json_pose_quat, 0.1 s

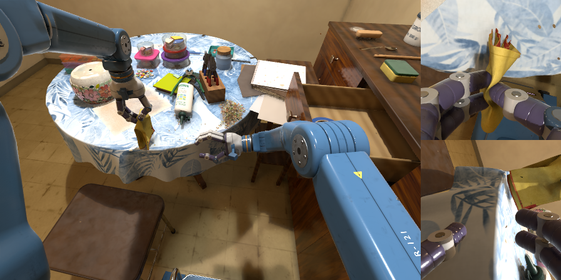R 599 114 769, -9 97 -21, 25 23 94, 45, tips 0 -32 145, 12 31 146, -12 31 146. L 603 319 886, 1 0 -100, 22 -98 0, 0, tips 0 7 143, 12 -8 145, -12 -8 145. Head 9 47. Camera 154 12 1320, 66 10 -74, 15 -99 0
{"right": {"position": [0.599, 0.114, 0.769], "rotation": [0.114, -0.069, -0.775, -0.618], "gripper": 0.045, "thumb": [0.000, -0.032, 0.145], "index": [0.012, 0.031, 0.146], "middle": [-0.012, 0.031, 0.146]}, "left": {"position": [0.603, 0.319, 0.886], "rotation": [0.001, -0.994, -0.108, -0.006], "gripper": 0.000, "thumb": [0.000, 0.007, 0.143], "index": [0.012, -0.008, 0.145], "middle": [-0.012, -0.008, 0.145]}, "head": [0.150, 0.820]}

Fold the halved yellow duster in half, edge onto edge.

{"right": {"position": [0.600, 0.114, 0.769], "gripper": 0.046}, "left": {"position": [0.603, 0.320, 0.887], "rotation": [0.003, -0.994, -0.108, -0.004], "thumb": [0.000, -0.001, 0.139], "index": [0.012, -0.001, 0.142], "middle": [-0.012, 0.000, 0.141]}, "head": [0.148, 0.820]}
